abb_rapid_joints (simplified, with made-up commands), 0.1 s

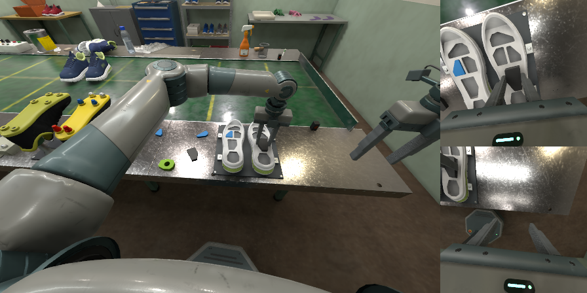R joints -44 110 58 126 -72 91 -129, 440 -393 207, 0 0 -100, 0 -100 0, 88. L joints 92 0 -96 80 -87 85 -102, 592 -121 64, 0 0 -100, -3 -100 0, 41. Torso joints 712. Base. Head 8 49. Camera 132 8 547, 64 9 -76, 14 -99 0
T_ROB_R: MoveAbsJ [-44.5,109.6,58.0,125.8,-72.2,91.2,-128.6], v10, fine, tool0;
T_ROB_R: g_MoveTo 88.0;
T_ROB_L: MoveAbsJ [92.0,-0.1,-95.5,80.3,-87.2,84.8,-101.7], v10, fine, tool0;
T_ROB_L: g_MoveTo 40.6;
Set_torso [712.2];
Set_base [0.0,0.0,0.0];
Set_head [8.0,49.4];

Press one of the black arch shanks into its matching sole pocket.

T_ROB_R: MoveAbsJ [-44.5,109.6,58.0,125.7,-72.2,91.2,-128.6], v10, fine, tool0;
T_ROB_L: MoveAbsJ [91.6,-0.1,-95.8,80.1,-87.5,84.5,-101.8], v40, fine, tool0;
T_ROB_L: g_MoveTo 29.4;
Set_base [0.0,-0.2,0.0];
Set_head [7.9,49.4];
